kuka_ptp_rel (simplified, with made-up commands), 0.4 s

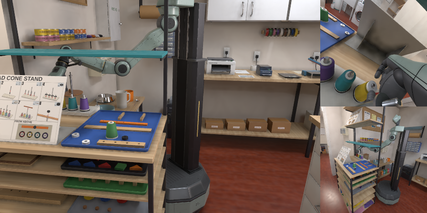R joints 20 43 71 31 -91 -51, 760 -127 964, 1 1 -100, 79 61 1, 25, tips 22 26 129, 22 87 131, 8 52 90, -13 48 80. Torso joints 647. Base. Camera 1096 1293 1327, -57 -76 -31, -80 60 0

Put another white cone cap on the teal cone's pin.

PTP_REL {A1 -2.04, A2 -7.66, A3 16.88, A4 6.00, A5 2.89, A6 3.59}
GRIP(24.9)
